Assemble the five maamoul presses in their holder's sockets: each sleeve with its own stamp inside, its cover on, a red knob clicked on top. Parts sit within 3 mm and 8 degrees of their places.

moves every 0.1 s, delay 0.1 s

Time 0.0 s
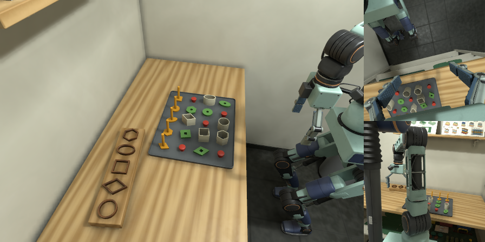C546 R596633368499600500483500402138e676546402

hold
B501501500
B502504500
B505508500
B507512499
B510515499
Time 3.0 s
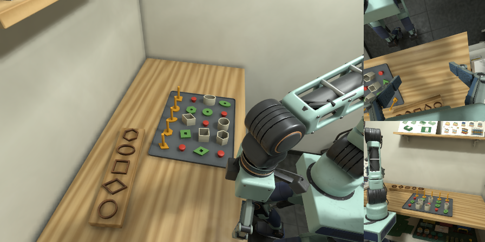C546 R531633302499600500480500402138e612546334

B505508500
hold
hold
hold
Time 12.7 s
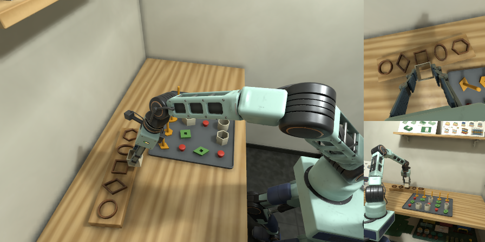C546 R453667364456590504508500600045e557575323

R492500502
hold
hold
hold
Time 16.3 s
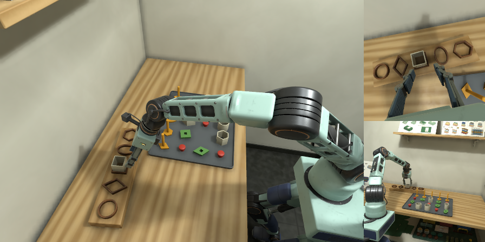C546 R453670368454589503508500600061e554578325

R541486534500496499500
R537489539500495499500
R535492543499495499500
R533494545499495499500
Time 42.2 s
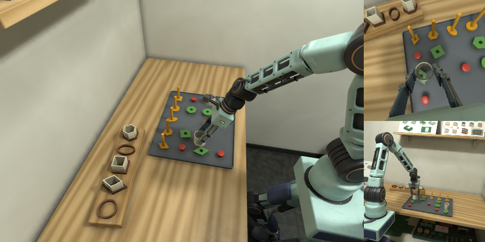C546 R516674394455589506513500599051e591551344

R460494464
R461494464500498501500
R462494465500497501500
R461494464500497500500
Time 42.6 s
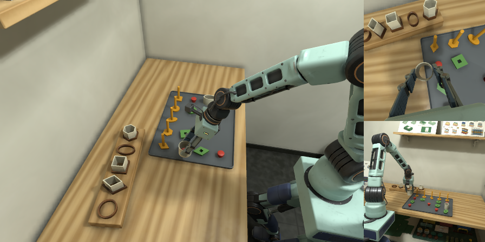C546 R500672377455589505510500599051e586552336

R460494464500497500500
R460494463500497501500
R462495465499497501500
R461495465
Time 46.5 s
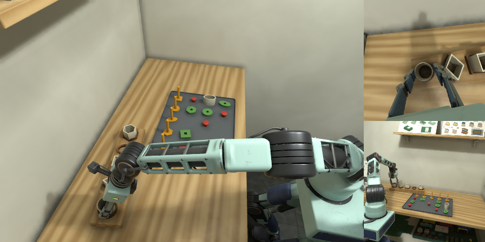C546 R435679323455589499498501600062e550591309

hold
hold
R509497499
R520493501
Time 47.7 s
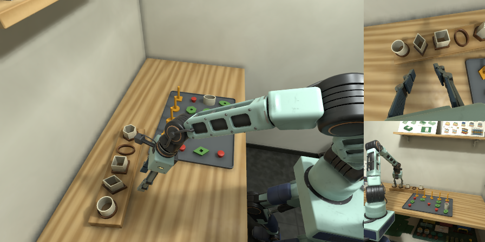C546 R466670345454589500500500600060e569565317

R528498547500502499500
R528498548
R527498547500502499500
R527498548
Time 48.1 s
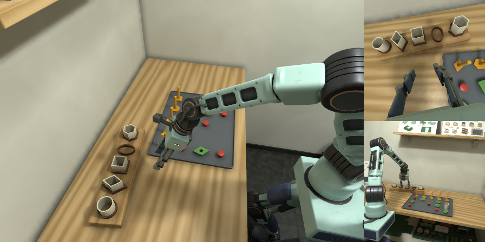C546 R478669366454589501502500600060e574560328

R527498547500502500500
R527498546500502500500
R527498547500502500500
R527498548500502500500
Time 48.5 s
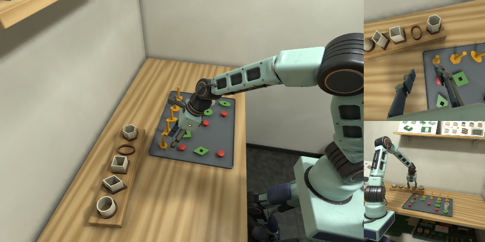C546 R489668387454589502505501600060e577557338

R527499547500503499500
R527498547
R526498546501502500500
R527498548501502500500
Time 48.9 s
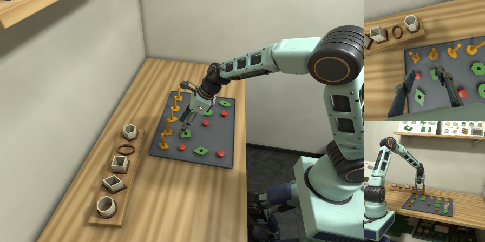C546 R500667408455589503508501600060e578558347

R527498548500502500500
R527499548500502500500
R528500548500503500500
R527500546
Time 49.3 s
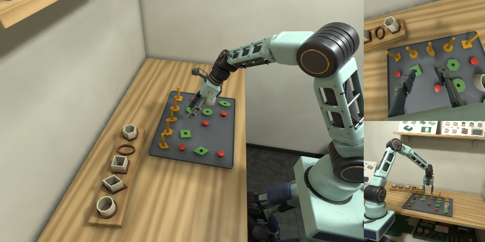C546 R511667429455589505511501599060e577560357

R528502547500502500500
R529504547501502500500
R528507545501502500500
R529509545
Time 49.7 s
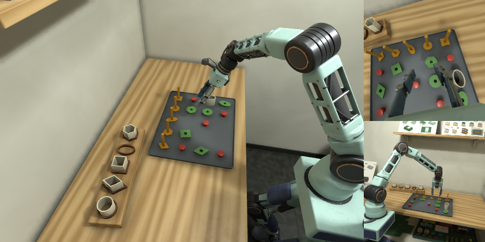C546 R522668450455589506514500599060e576565369

R528512543500502500500
R526513539
R521512531
R515510521501501500500
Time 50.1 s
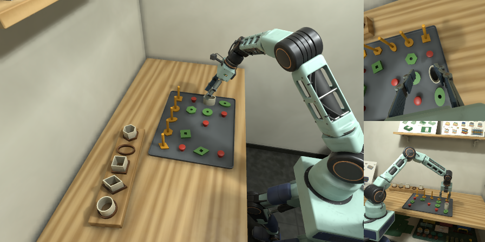C546 R533673468456589506516501599060e576573383

R508506512
R504503506
hold
hold
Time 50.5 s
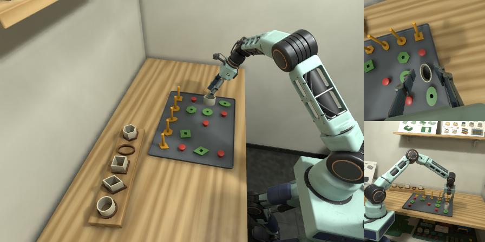C546 R537675473456589507516500599060e577577389

hold
hold
hold
R500509500500500500492
R501518499
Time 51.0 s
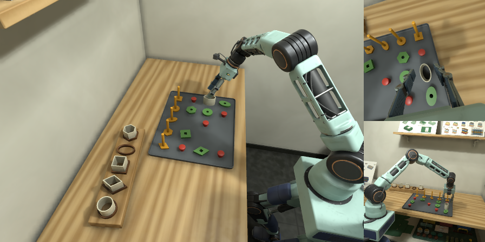C546 R537675473456589507517500599060e577577389

R502523499
R501521498
R500515499500499501500
R500508499
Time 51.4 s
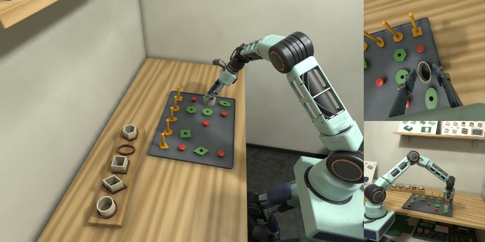C546 R537684473456589507516500599052e576580391

R501503500500500500500
hold
hold
R500500500500500500460
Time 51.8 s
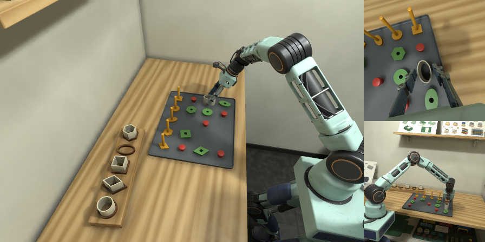C546 R537686473455589507516500599052e576580392

R500499500500500500460
R500499500500500500460
R500500500500500500460
R499500500500500500490
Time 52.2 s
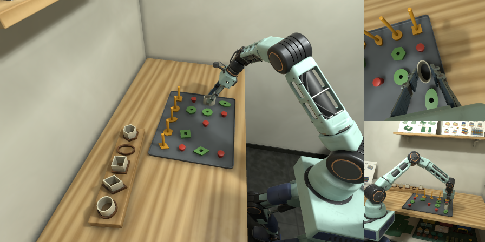C546 R537686473455589507516500599038e576580392

R500500500500500500490
R500500500500500500490
hold
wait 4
R495494496
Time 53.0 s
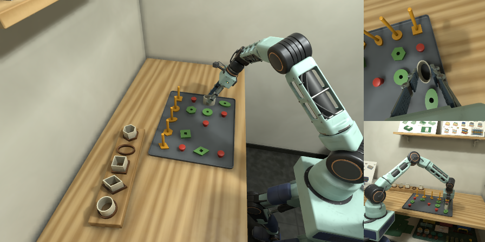C546 R537686473455589507516500599037e576580392

R489486491
R481476483
R475470476
R471468472
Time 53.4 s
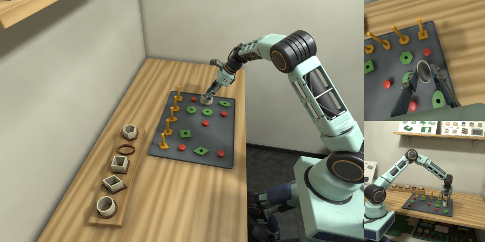C546 R531679467455589507516500599037e575577387

R469470471
R467474470
R465476468
R464479467500499500500
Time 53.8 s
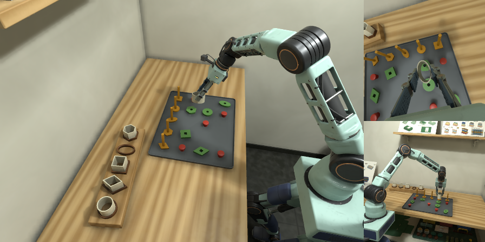C546 R518666454455589507516500599037e574569374

R464482467
R463486466500498500500
R463489466
R462492465500498500500
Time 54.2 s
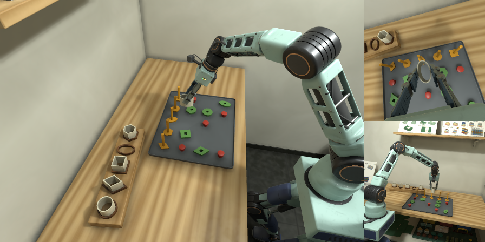C546 R503659438455589507514500599037e572565363

R462494465
R462497466500498500500
R461499465
R462501465499498501500
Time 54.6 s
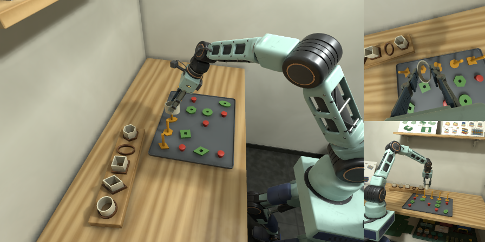C546 R487657422455589506512500599037e569565354

R462503464
R462505466500498500500
R462507465
R461511464500498501500
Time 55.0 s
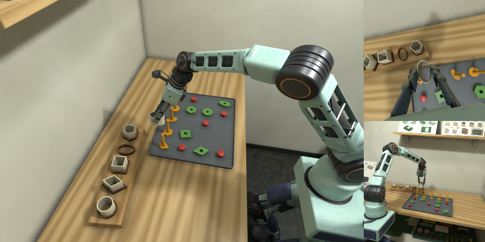C546 R471658406455589504509500600037e563568347

R463514466
R465518468500499501500
R469519472
R476517479500499500500
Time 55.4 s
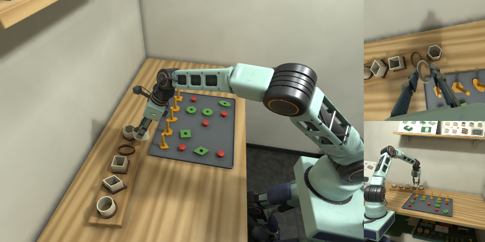C546 R455665391455589503508500600037e556575341

R484513485
R491508492
R496503496
hold
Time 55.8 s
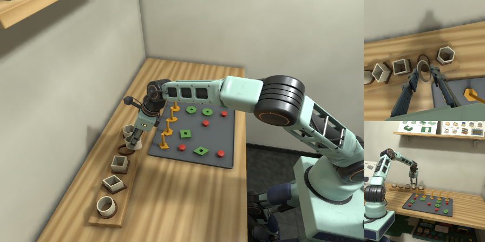C546 R449670385455589503507500600037e551580338

R500500499
hold
R500500500
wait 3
R493502501
R486503502
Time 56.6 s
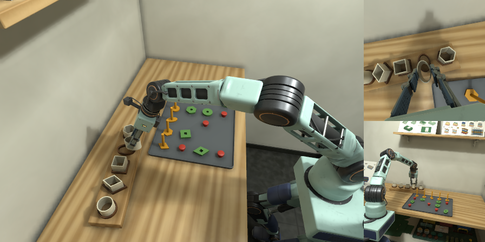C546 R449670385455589503507501600037e551580338

R481506503501501500500
R480507504
R485507502
R492507502
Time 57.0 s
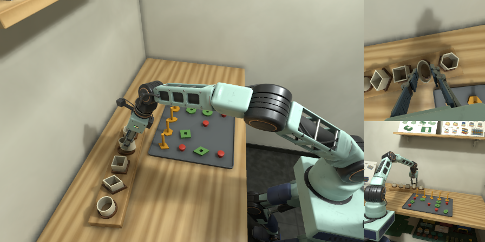C546 R442672385455589504508500600037e546588339

R497507501
R499508500
R500509500
R501510500
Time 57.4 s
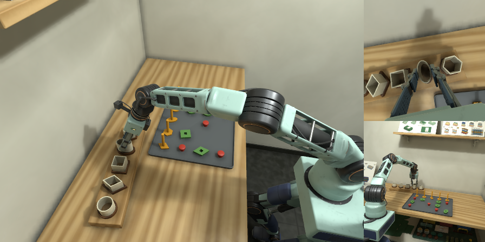C546 R440675386455589504508500600037e545590340

R500511501
R499510501
R500503501
hold
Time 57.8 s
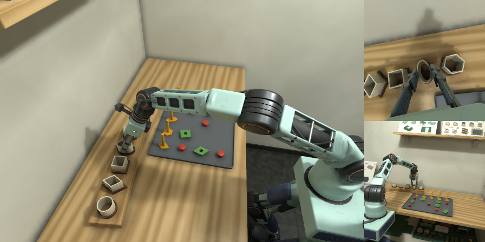C546 R440678386455589503508500600037e544591341

hold
R500503501500500500515
hold
hold
hold
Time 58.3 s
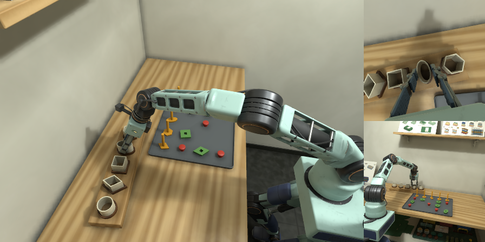C546 R440679386455589503508500600047e544591341

hold
hold
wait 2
R507494499
R517486498
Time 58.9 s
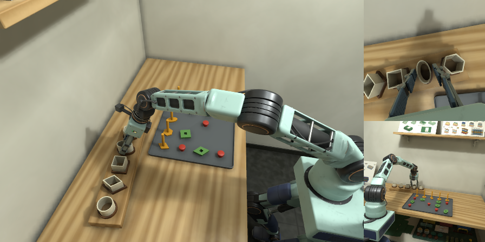C546 R440679386455589503508500600052e544591341

R530477498
R540474500500501499494
R547476505500502499500
R551482511500505499500
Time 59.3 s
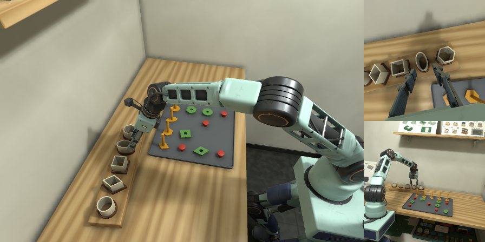C546 R451670386454589504508500600052e552579337

R551490517500510499500
R547498519500513499500
R537503517500511499500
R526505514500507499500
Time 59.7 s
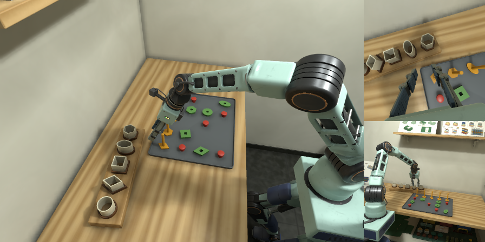C546 R472665393455589510521500598046e565566335

R514504509500504499500
R507502505
hold
R501500501
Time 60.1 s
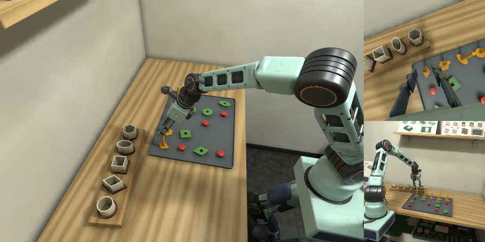C546 R480667398456589513528500596046e568564336

hold
hold
hold
R500509499500500500480
R499518498
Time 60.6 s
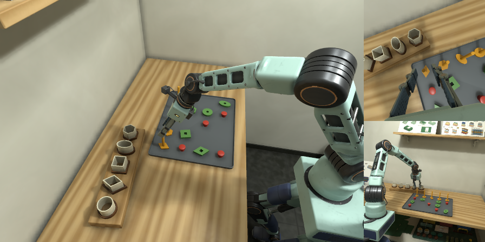C546 R480667398456589513528500596046e568564336

R499523498
R500522499
R500516499
R500508499
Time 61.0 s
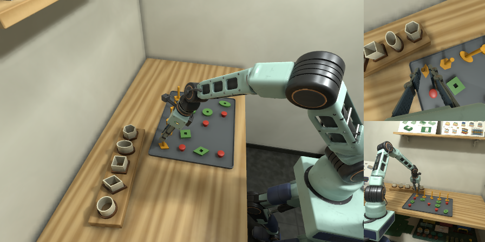C546 R480676397456589513528500596026e564566337

hold
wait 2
R500500500500500500474
hold
hold
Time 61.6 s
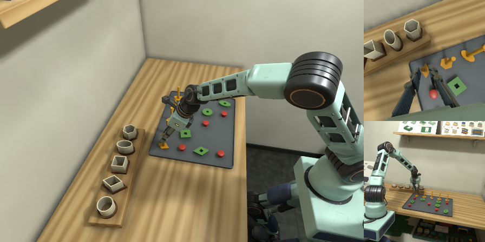C546 R480677397456589513528500596026e564567338

hold
hold
hold
hold
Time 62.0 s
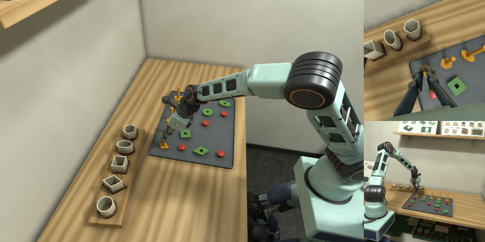C546 R480678397456589513528500596011e564567338

hold
R496494494
R491486487
R485477478500499499500
R480471470500496499500
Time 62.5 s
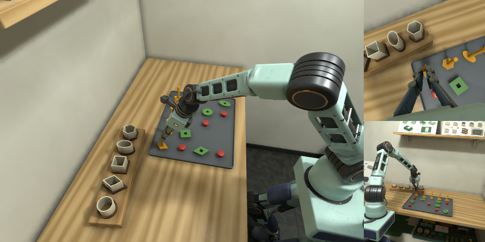C546 R478675394456589513528500596011e564566335

R476468465500493500500
R475469463500491500500
R474471462499488500500
R473474461499487500500
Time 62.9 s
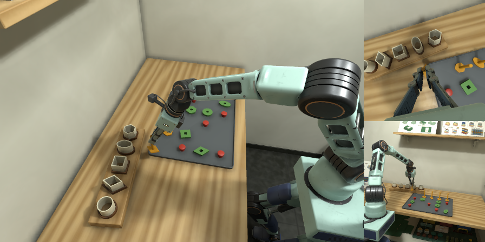C546 R469662379456589509519500598011e567565328

R473479460500486501500
R472485458500486501500
R471492457500487501500
R472499460499489500500
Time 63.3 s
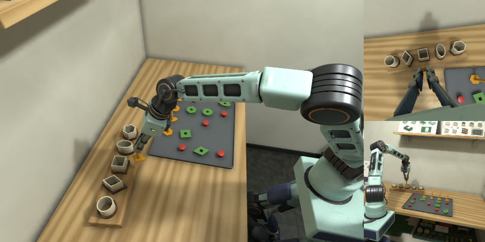C546 R458652361455589500499500600011e566566325

R478503467499492500500
R485504477500495501500
R491503486500497501500
R495502494
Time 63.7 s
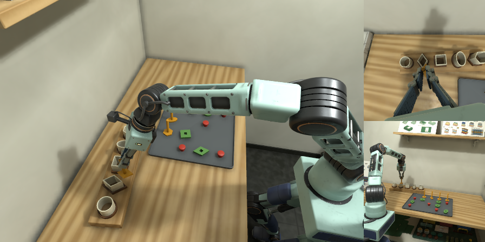C546 R449653346456589494486500599011e561571322

R498501499
R500500500
hold
hold
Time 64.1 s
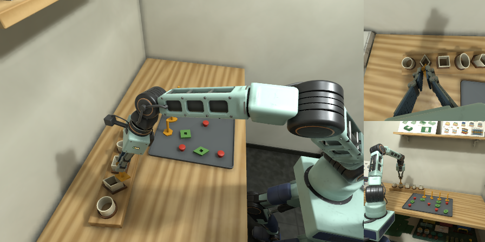C546 R448653345456589493485500599011e560572322

hold
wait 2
R494501500499500503500
R489503500499500506500
R486506501499500507500
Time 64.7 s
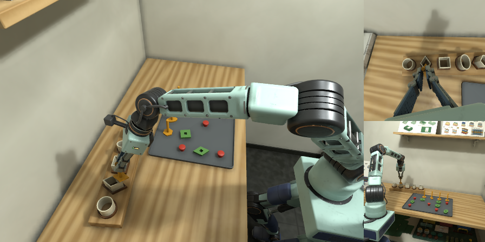C546 R446653345453588493485500599011e560572322

R485507500499500508500
R489507501499500507500
R493507500
R497507500
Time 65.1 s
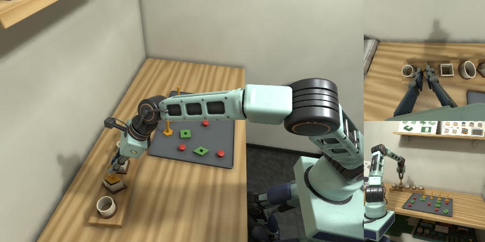C546 R441657345445583491485501599011e559572324

R499509500
R500514501
R500518501
R500520500
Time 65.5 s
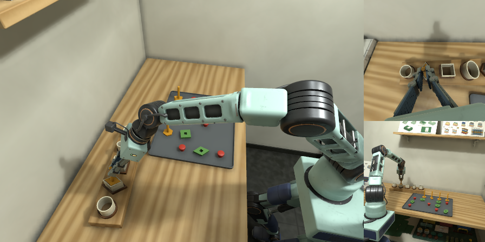C546 R440661345445583491485501599011e558574324

R500518499
R501514499
R500510500
R500507500
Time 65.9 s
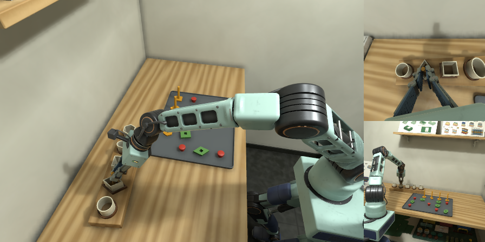C546 R440668345444583491485501599011e556576325

R500505500
hold
hold
R500504500500500500516
hold
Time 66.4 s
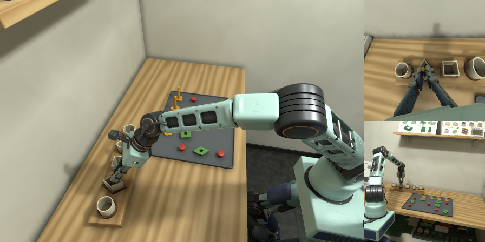C546 R440669345444582491485501599011e555576325

hold
hold
hold
hold
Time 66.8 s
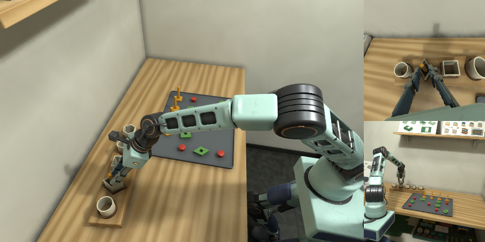C546 R440670345444582491485501599027e555577325

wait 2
R508496502
R517491505500500500519
R527486514
R533486525500501499500
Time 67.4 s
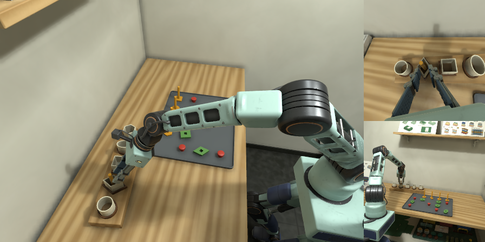C546 R444668346444582491485501599027e558573326

R534488536500503498500
R531492541500505497500
R528496544500507497500
R526497544500507497500
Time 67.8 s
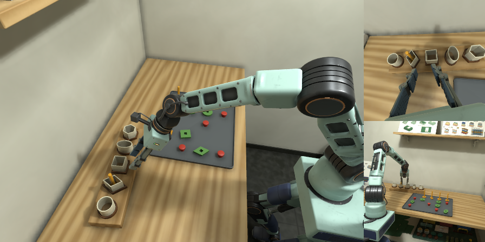C546 R457663361445583494489500599046e566565331

R525497548500507496500
R523499548500507496500
R522501548500508497500
R523501548500508497500
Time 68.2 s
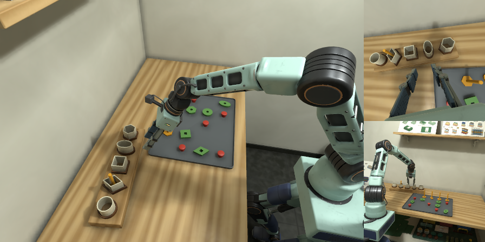C546 R467662381448586499500501600046e568563337

R523502548500508496500
R523503547500507496500
R522505544500506498500
R521507541500506498500
